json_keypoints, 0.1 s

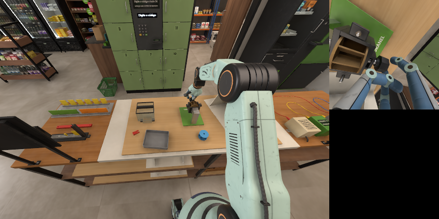R 659 -43 996, 26 0 -97, 97 1 26, 36, tips 0 28 102, 21 13 152, -21 15 152. Base. Head -4 48. Camera 48 205 1559, 67 -4 -74, -7 -100 0
{"arm": {"points": [627.5, -42.6, 1112.0, 631.5, -42.9, 988.8, 685.8, -42.4, 1003.4], "thumb": [0.0, 28.3, 102.3], "index": [20.8, 13.2, 151.7], "middle": [-20.6, 14.8, 151.5]}, "base": [0.0, 0.0, 0.000], "head": [-0.067, 0.833]}

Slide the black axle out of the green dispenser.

{"arm": {"points": [630.9, -42.3, 1111.2, 636.2, -42.5, 988.4, 688.1, -42.0, 1002.4], "thumb": [0.0, 28.2, 101.8], "index": [18.5, 12.6, 151.2], "middle": [-18.2, 13.8, 150.9]}, "base": [0.0, 0.1, 0.000]}
